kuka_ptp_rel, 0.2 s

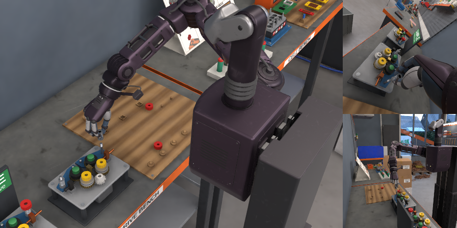R joints 105 28 -123 108 103 -26 -10, 444 28 1038, 0 0 -100, 18 98 0, 5, tips 12 31 104, 21 48 105, 5 49 105, -9 36 47, -18 35 43. Torso joints 765. Base. Camera -275 717 1990, 42 -61 -67, -81 -59 3

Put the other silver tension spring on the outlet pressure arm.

PTP_REL {A1 -0.45, A2 -0.70, A3 -0.44, A4 -0.26, A5 -1.08, A6 0.71, A7 1.02}
GRIP(0.0)
